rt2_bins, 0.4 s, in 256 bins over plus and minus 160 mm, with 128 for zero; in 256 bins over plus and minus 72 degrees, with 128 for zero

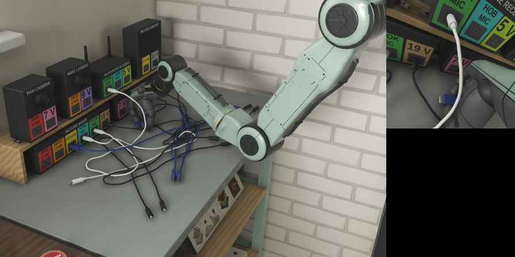R 707 -166 -3, 4 8 -100, 89 -45 0, 12, tips 23 34 129, 24 78 130, 8 53 84, -13 50 77. Base. Camera -47 1004 707, 39 -80 -46, -90 -45 2

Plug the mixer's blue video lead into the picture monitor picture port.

0 129 128 128 133 125 146 212 128 127 127 128 128 128 128 127 130 128 128 128 128 128 128
